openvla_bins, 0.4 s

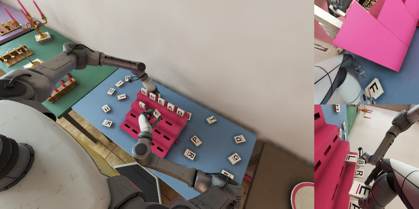R -8 53 756, 63 -36 69, -62 -77 16, 21, tips 14 24 134, 16 74 135, 7 48 68, -11 47 60. L -17 -70 1024, 34 37 86, -52 -69 51, 35, tips 13 -15 134, 16 -86 136, 7 -47 80, -11 -43 71. Base. Camera 852, -2 -55 -83

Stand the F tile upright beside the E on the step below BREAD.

102 110 166 105 138 76 15 128 128 128 128 128 128 128 128 128 128 128 128 128 128 128 128 128 128 87 128 128 128 128 128 128 128 128 128 128 128 128 128 128 128
